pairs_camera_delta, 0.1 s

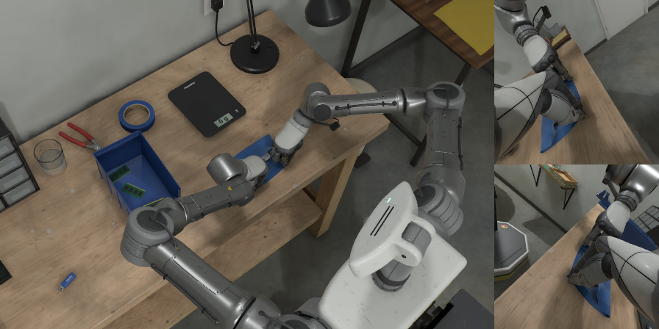R 118 -11 1841, -8 54 84, -72 55 -42, 0, tips 17 41 136, 18 58 136, 7 47 80, -11 43 71. L 25 61 1793, -3 49 87, -72 59 -36, 0, tips 17 -41 135, 18 -57 136, 7 -47 80, -11 -43 71. Base. Camera 1586, 5 -51 -86

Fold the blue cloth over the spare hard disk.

R: position x=-3 y=-9 z=-6 rotation rx=-0.1 ry=-0.1 rz=+0.1 thumb thumb_x=+2 thumb_y=+18 thumb_z=-6 index index_x=+2 index_y=-16 index_z=-5 middle middle_x=+0 middle_y=+0 middle_z=-3 ring ring_x=+0 ring_y=+1 ring_z=-3 | L: position x=-4 y=-9 z=-6 rotation rx=+0.1 ry=+0.1 rz=-0.1 thumb thumb_x=+3 thumb_y=-23 thumb_z=-9 index index_x=+4 index_y=+23 index_z=-10 middle middle_x=+0 middle_y=+0 middle_z=-3 ring ring_x=+0 ring_y=+0 ring_z=-3 | base forward=+0 left=+0 turn_left=+0.0
